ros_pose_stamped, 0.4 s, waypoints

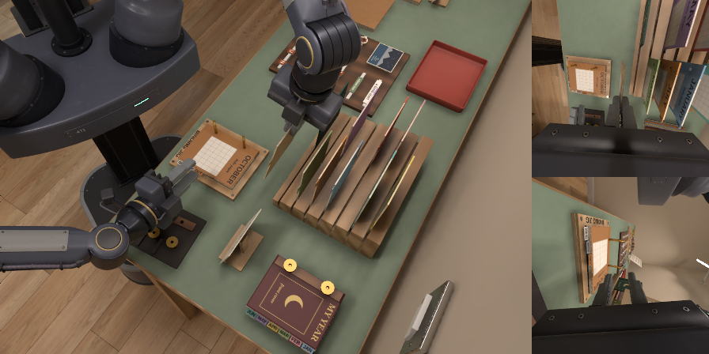R 367 69 892, -38 90 -21, -24 12 96, 25. L 468 249 1019, -18 -8 -98, 89 40 -20, 2. Base. Camera 827 -42 1654, -41 26 -87, 56 83 -1
right_pose: {position: {x: 0.3675, y: 0.0689, z: 0.8922}, orientation: {x: 0.219, y: -0.746, z: -0.625, w: 0.070}}
right_gripper: {position: 0.0251}
left_pose: {position: {x: 0.4678, y: 0.2494, z: 1.0190}, orientation: {x: -0.541, y: -0.835, z: 0.084, w: 0.054}}
left_gripper: {position: 0.0019}
base: {forward: 0.0000, left: 0.0000, turn_left: 0.000}

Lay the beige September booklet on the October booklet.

right_pose: {position: {x: 0.3798, y: 0.0588, z: 0.9445}, orientation: {x: 0.306, y: -0.682, z: -0.664, w: -0.019}}
right_gripper: {position: 0.0249}
left_pose: {position: {x: 0.4367, y: 0.2062, z: 1.0254}, orientation: {x: -0.525, y: -0.811, z: 0.216, w: 0.142}}
left_gripper: {position: 0.0000}
